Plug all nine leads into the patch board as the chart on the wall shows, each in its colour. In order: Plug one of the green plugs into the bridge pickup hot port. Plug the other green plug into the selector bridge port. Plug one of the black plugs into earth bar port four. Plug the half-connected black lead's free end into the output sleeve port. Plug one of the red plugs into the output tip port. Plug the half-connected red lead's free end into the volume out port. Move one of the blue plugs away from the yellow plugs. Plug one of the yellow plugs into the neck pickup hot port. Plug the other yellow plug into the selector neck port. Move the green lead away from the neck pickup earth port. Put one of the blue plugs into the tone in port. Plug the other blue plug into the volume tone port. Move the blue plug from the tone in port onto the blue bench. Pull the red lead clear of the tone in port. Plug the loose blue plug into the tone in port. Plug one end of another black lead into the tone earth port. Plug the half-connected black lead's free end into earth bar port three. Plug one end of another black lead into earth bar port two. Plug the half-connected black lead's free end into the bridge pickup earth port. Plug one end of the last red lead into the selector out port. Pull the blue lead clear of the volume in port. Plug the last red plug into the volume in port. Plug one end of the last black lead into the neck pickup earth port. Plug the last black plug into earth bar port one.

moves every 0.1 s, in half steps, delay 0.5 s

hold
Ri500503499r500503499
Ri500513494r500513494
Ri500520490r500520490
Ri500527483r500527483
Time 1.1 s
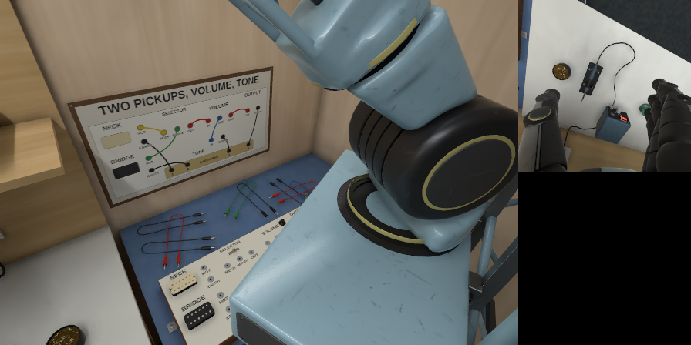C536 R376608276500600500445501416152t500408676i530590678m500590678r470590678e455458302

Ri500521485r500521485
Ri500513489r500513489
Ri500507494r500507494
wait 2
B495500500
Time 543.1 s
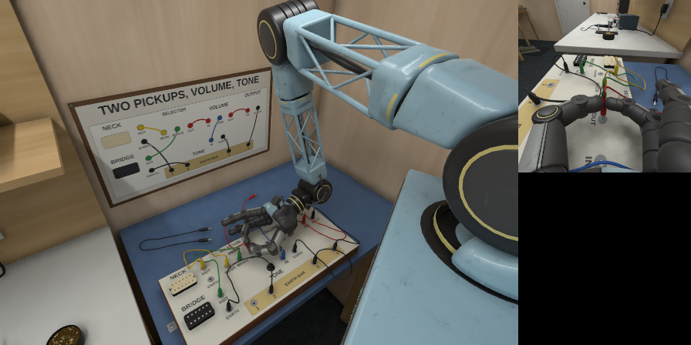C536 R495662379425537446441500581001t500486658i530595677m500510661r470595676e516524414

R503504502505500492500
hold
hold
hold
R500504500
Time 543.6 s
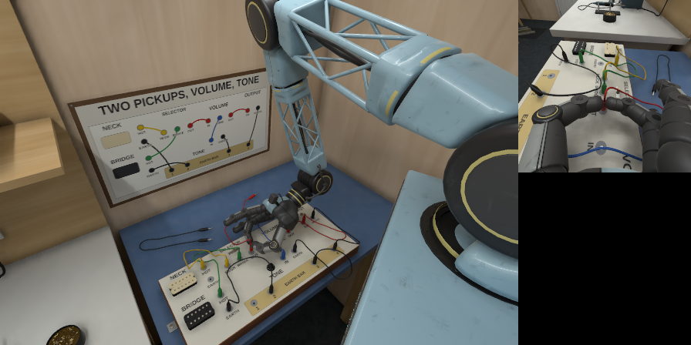C536 R497662381431553451442500581001t500486658i530595677m500511661r470595676e510515409

R497506498
R497512498
R500518500
R502522501
R502524501
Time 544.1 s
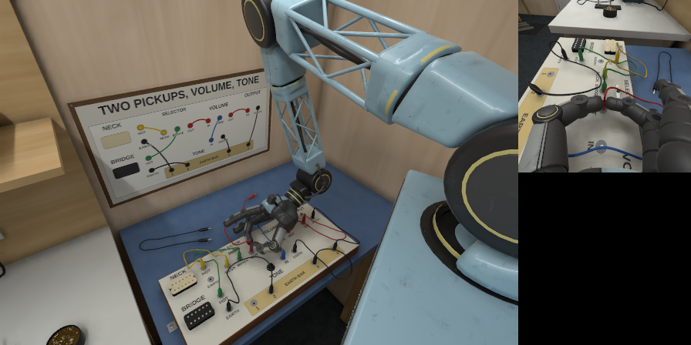C536 R497663381432554451442500581001t500486658i530595677m500511661r470595676e509515408

hold
hold
R499514502t500517489i500503498m500473480r500502499
R499512502t500508494i500514492m500486490r500514492
R500508500t500496499i500524486m500502497r500522487
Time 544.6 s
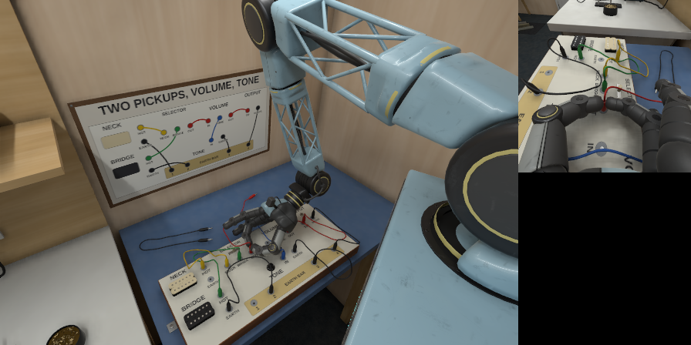C536 R496665380432554451442500581002t500486658i530595677m500511661r470595676e509517409

R500506500t500492501i500521487m500509500r500518489
R502502501t500491501i500515488m500510500r500516489
R502496501t500492501i500506495m500509501r500511491
R507486504t500497500m500503500
R513474510501498498500t500501500i500505496
R520456517506492494500t500501500i500504496m500499500e493448481
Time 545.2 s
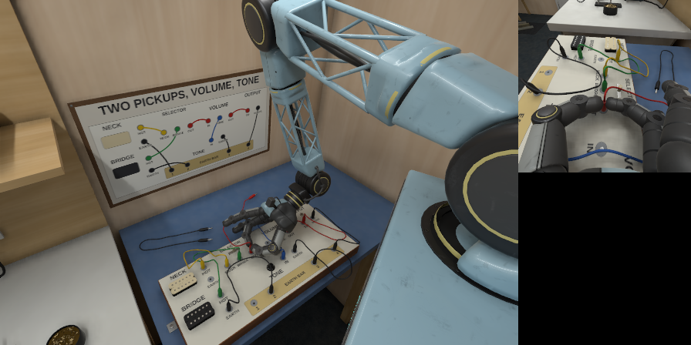C536 R496665380432555451442500581004t500484657i530614666m500512659r470611667e509517409

R524440522509486489500t500501500m500499500e477426465
R517438522515480483500i500503497e462416448
R506446520519474481500i500504496e451414434
R500466519523472479500e446430428
R499482521524472480500e446446431
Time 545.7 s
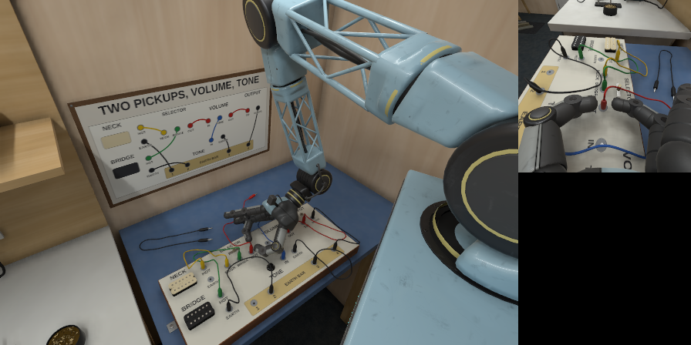C536 R498662382433556451441500581020t500477658i530622659m500521660r470624657e509511407

R499492521524472480500i500505496e447460434
R500496523526474481500e450466436
R499498521528474482500i500503497e453468435
R499498521528474485500e456472438
R499498521530474486500i500499500
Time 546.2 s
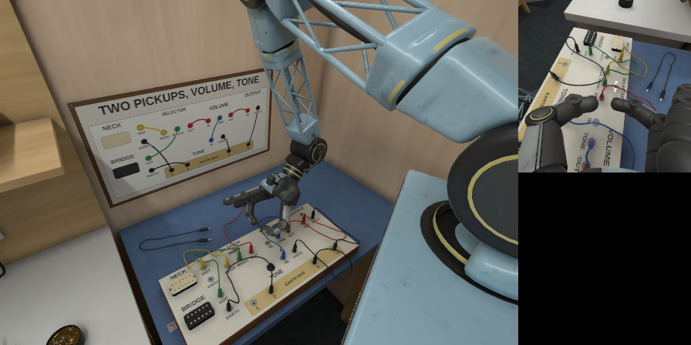C536 R502649388452572450426498568019t500478658i530622660m500520660r470625657e498492392

R500498519530474486500
R500500519532474487500
R500502519531474489500i500501500
R503510518531474491500i500500501
R503518518531474491500i500500501e479496466
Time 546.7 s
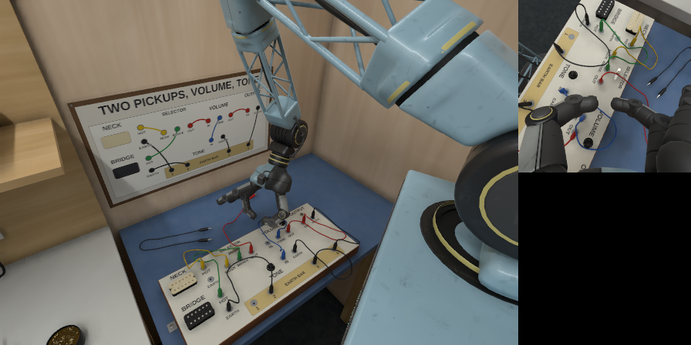C536 R502649393472587459414496550019t500478658i530625656m500520660r470625657e489485380

R502530515532476494500e480506478
R500536512528478496500e483514489
R502532508523482498500i500501499
R501522506515486498500
R502512501510492499500
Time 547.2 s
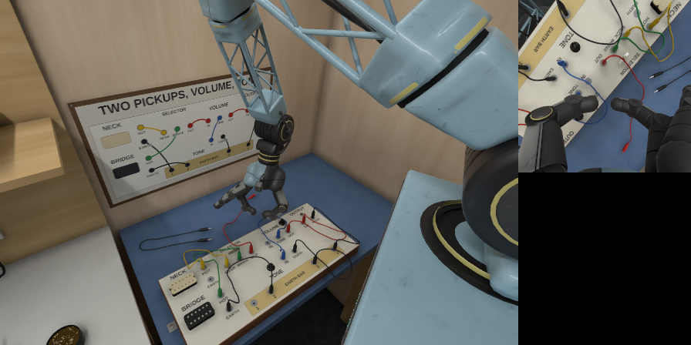C536 R503649399488597480404494528019t500478658i530626656m500520660r470625657e483480367

hold
R502500501
hold
R500504500
R501522498
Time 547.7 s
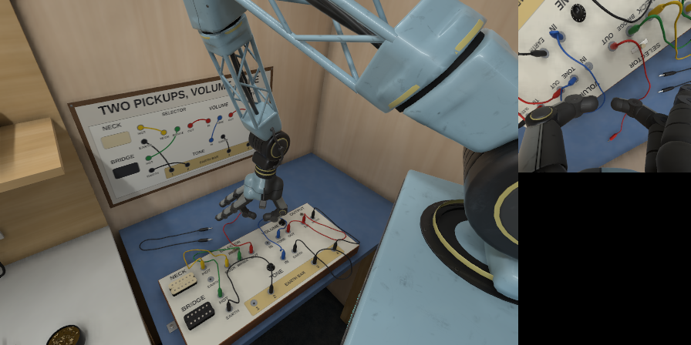C536 R503657402493600499401493509019t500478658i530623658m500520660r470625657e479483364

R501542498
R501548498
R501544498
R501532498
R501522498
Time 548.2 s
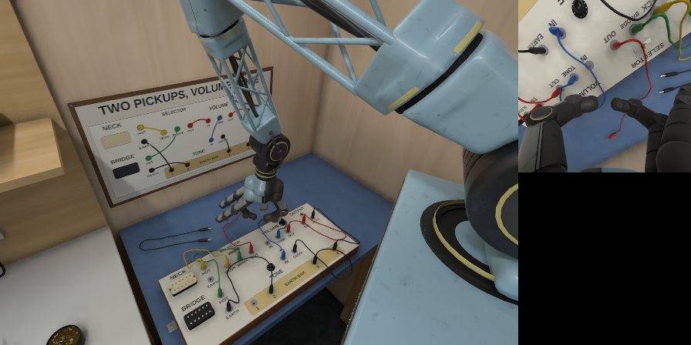C536 R503658402493600501400493507019t500478658i530623658m500520660r470625657e477485364

R500514500
R500508500
hold
hold
Rt500503500m500497500
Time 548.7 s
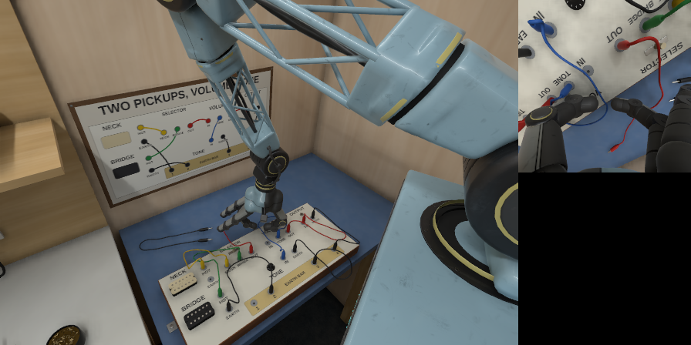C536 R504669402493600501400493507019t500478658i530623658m500520660r470625657e473495366

Rt500504500m500495500
Rt500504500
Rt500504500m500495500
Rm500495500
Rt500503500m500495500
Rt500503500m500495500
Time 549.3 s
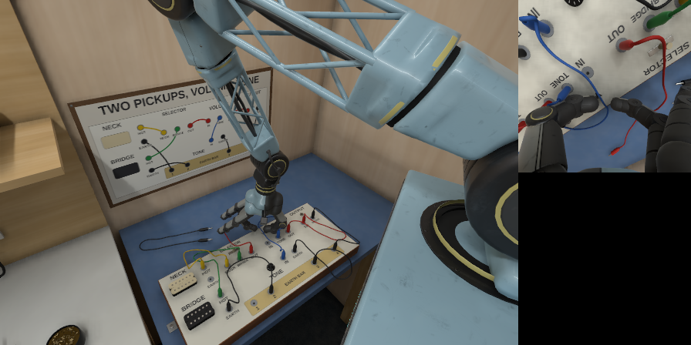C536 R504670402493600501400493507014t500480657i530623658m500518660r470625657e473496366

Rt500504500m500495500
Rt500504500m500495500
Rt500504500m500495500
Rt500504500m500494499
Rt500505500
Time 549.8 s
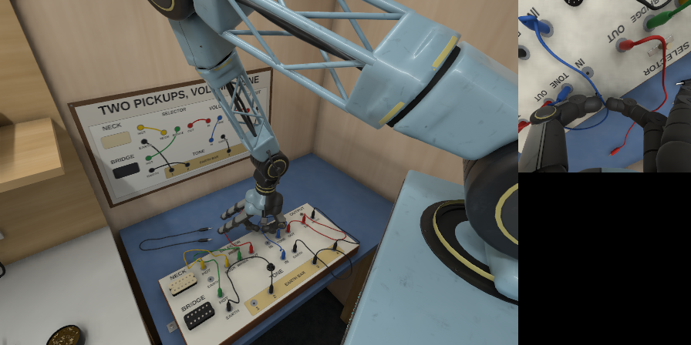C536 R504670402493600501400493507004t500484657i530623658m500511660r470625657e473497366

Rt500504498i500501499m500493496r500499501
Rt500511493i500498502m500482488r500494505
Rt500517488i500494505m500473479r500493506
Rt500518487i500491507m500471477r500492506
Ri500491507m500472478r500492506
Ri500494504r500492506
Ri500498502r500492505
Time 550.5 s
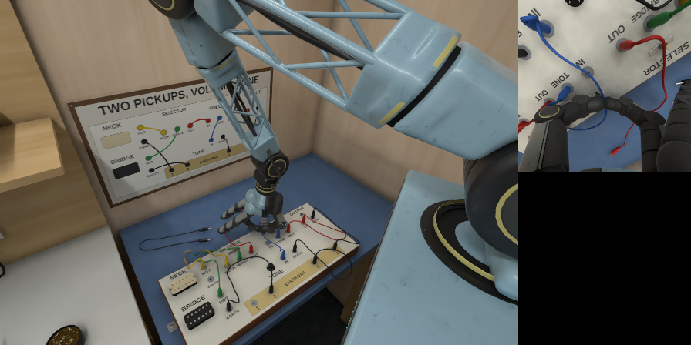C536 R504670402493600501400493507000t500488658i530622659m500507661r470623658e473496366

Ri500499500r500492505
Ri500501499r500492505
Ri500498501r500492505
Ri500494503r500492505
Rr500494503
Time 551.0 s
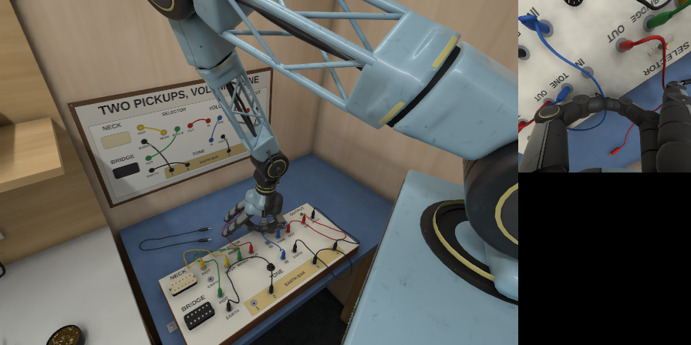C536 R504670402493600501400493507000t500489658i530608670m500506660r470612667e473497366

Ri500495503
Ri500495503
R500496500r500498501
R500490500i500498501r500498501
R502482501
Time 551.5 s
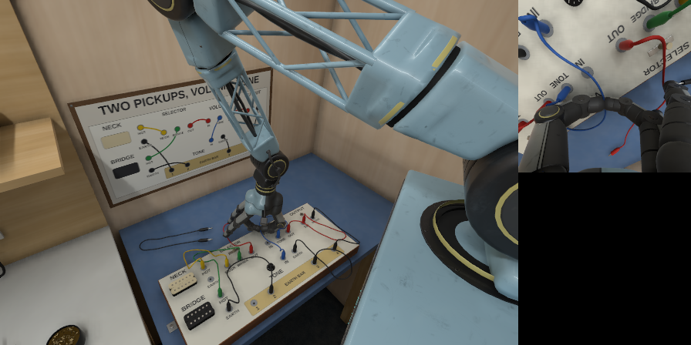C536 R504670402493600501400493507000t500489658i530602673m500506660r470598675e473497366

R502472501
R503462502r500499500
R504454500i500499500
R504462500e522458499
Ri500499500e516478505
Ri500498501
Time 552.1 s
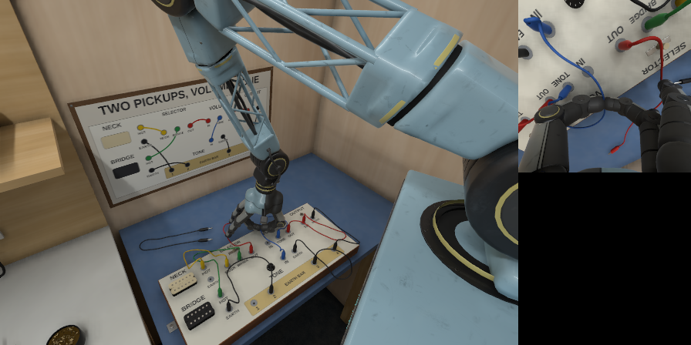C536 R504667402493600501400493507000t500489658i530598675m500506660r470596676e474493366

R500500500i500497501
hold
R503488499500504500500
R503470502500508500500
R508446503500510500500
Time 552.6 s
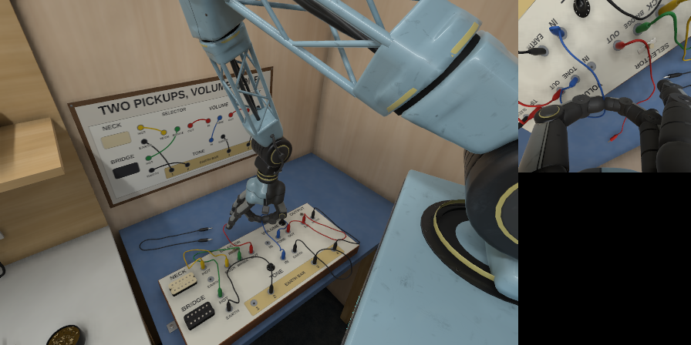C536 R505660402493600501401493507000t500489658i530597675m500506660r470595676e478485365

R518430502500512500500
R534428502500516500500
R549434505498518499500e540442492
R566452503498516499500e537460504
R578474504500516500500e534482521
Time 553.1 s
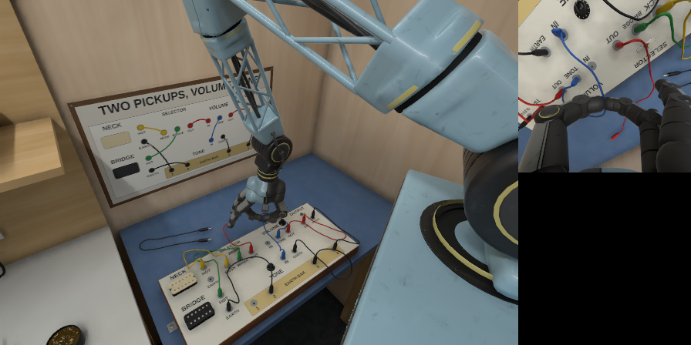C536 R505657402493600501401493510000t500489658i530594677m500506660r470595676e479482365

R582500504500516500500e525506539
R581520506498516499500e516526550
R572534505498516499500e507542554
R562542503500516500500
R551544501500514500500
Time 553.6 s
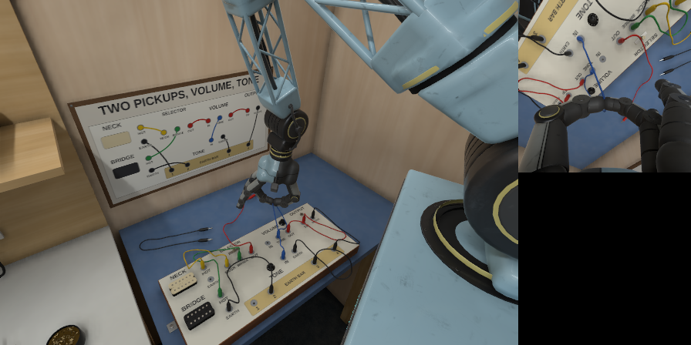C536 R517640403493600502403493524000t500488658i530594676m500506660r470595676e491466364

R540546499500512500500
R529540499500510500500
R523530498500508500500
R513518498
R506508499
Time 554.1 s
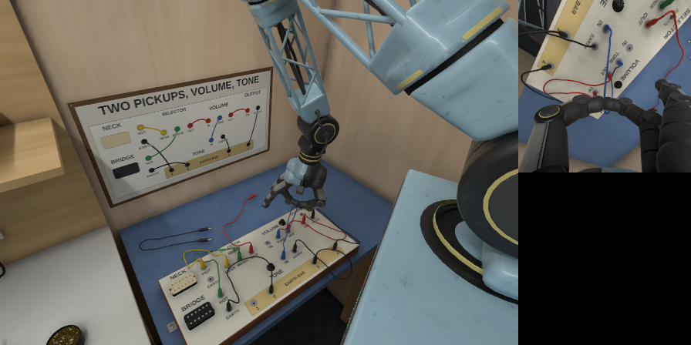C536 R536647404493600503408493538000t500489658i530594677m500506660r470595676e493477377

hold
hold
hold
R502506501t500515489i500503498m500475481r500503499
R500510500t500505495i500515492m500490491r500514492
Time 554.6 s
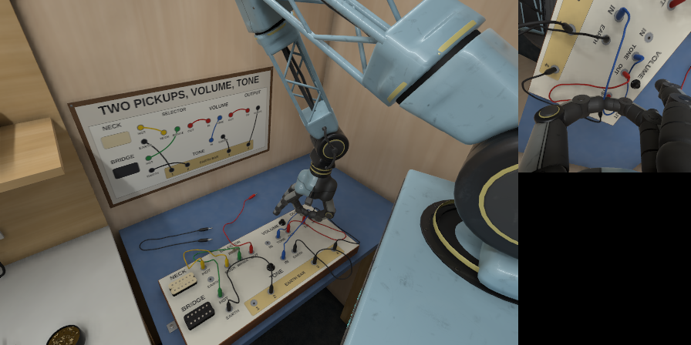C536 R542655404493600503411493544000t500489658i530594677m500506660r470595676e492485382

R500512500t500494500i500526484m500507498r500524485
R499508502t500490501i500521487m500514500r500521486
Rt500489501i500514490m500515501r500514490
Ri500508493r500508493
Rt500497500m500503500r500506495
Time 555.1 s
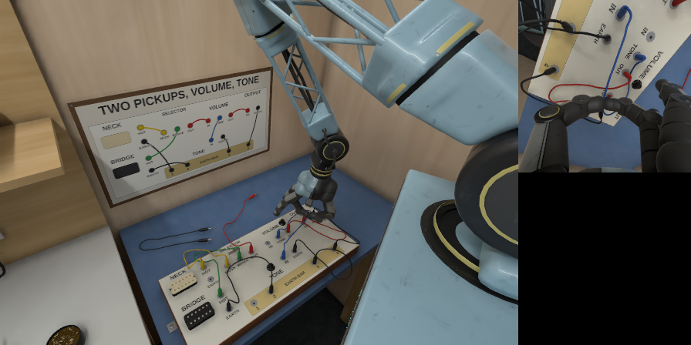C536 R542656404494600503411493544000t500488658i530596675m500506660r470597676e491486383

R501496498r500504497
R500490500m500499500
R500482500
R500474500
R500468500
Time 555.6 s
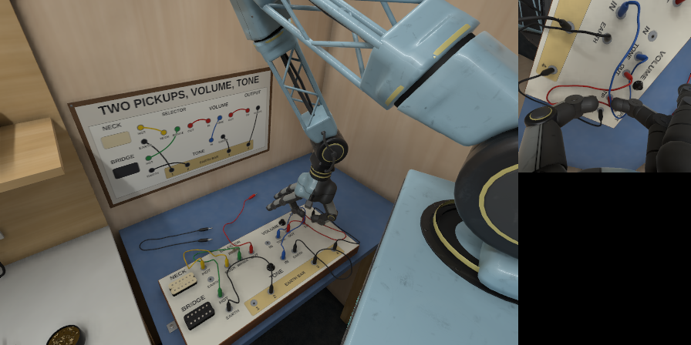C536 R542657404494600503411493544020t500478658i530623658m500521660r470623658e491488383

R500462500
R500462500
R501476498
hold
hold
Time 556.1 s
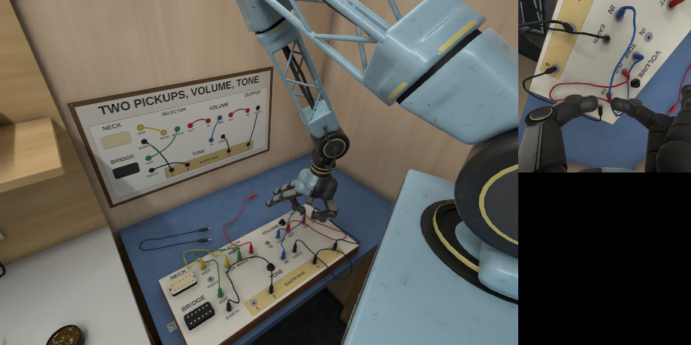C536 R542652404494600503411493544019t500477658i530624657m500520660r470625657e493482381

hold
hold
hold
hold
R488500500500498500500
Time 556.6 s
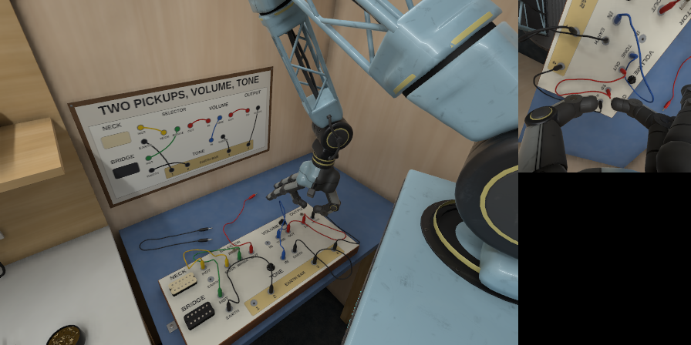C536 R542647404494600503411493544019t500477658i530624657m500520660r470625657e495477379

R475500499501494498500
R456500499499488497500
R442500499499486497500
R426498498498484499500
R413500495498484499500
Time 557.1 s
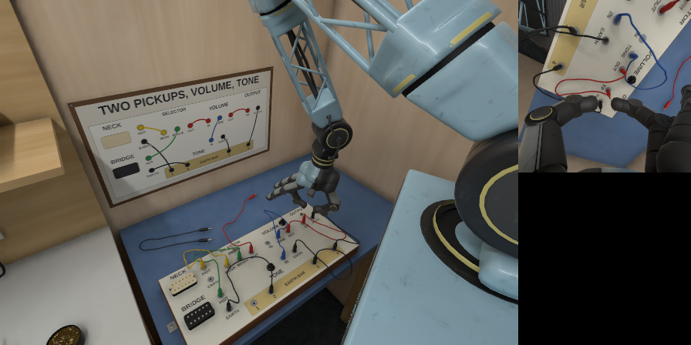C536 R541647404493600503410493544019t500477658i530624657m500520660r470625657e494477379

R406504496501482498500
R408510497501482498500
R418520496498484499500
R434526497498484499500
R452526498500488500500
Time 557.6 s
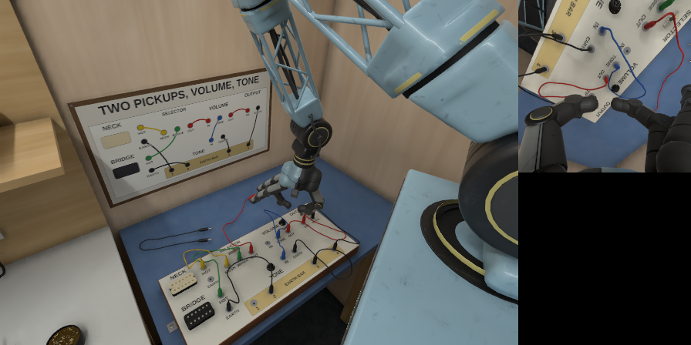C536 R525647403495600501405495532019t500477658i530624657m500520660r470625657e489474370

R468518499500492500500
R484508499500496500500
hold
hold
hold
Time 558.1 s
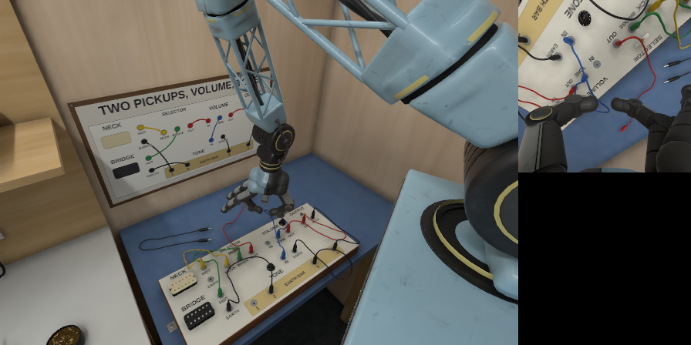C536 R506652402497600500402497518019t500477658i530624657m500520660r470625657e481477363

R498500511500492500500
R495500523500484500500
R493500541500474500500
R488500556500466500500
R487500574500462500500
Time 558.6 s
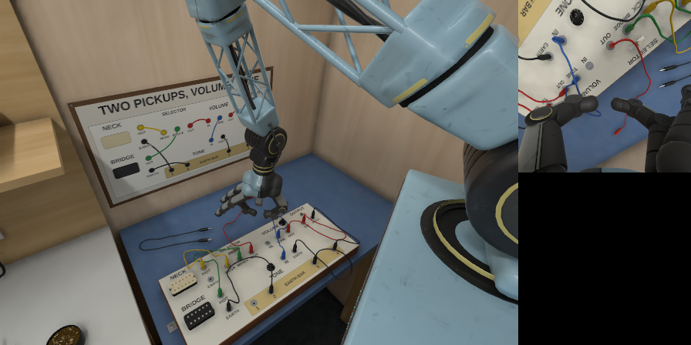C536 R504653402497600500401497516019t500477658i530624657m500520660r470625657e480478362

R482500585501460498500
R482500590501460498500e496532521
R481500592502460501500e497536524
R481504594502460501500
R483512595503460499500
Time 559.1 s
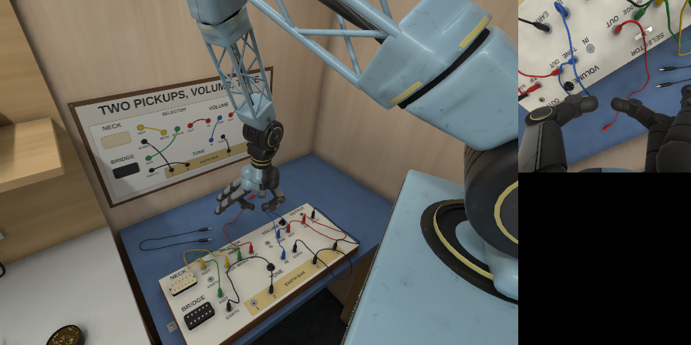C536 R501653414497600499400497492019t500477658i530624657m500520660r470625657e481481366

R482526593501462498500
R481538587502462501500
R485546578502462501500e511564547
R488546565502462501500
R490538546502470501500
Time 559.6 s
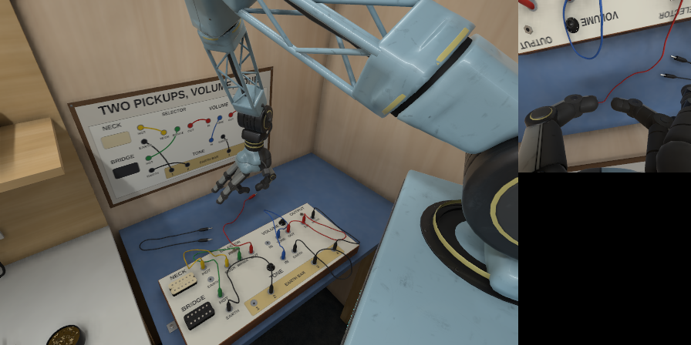C536 R496654438498600499410498456019t500477658i530624657m500520660r470625657e480491373

R493524531503480502500
R498510515502490501500
R500502504
hold
R500500500502500501500
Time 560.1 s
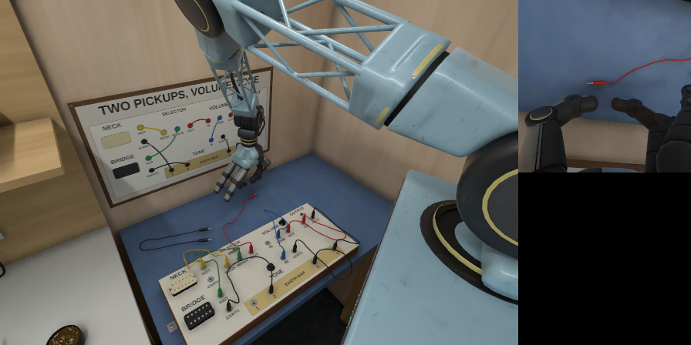C536 R493664455499600498428498431019t500477658i530624657m500520660r470625657e482505383

hold
hold
R502514501t500502500m500499500
R505530503t500505500m500495500
R505540503e498536511
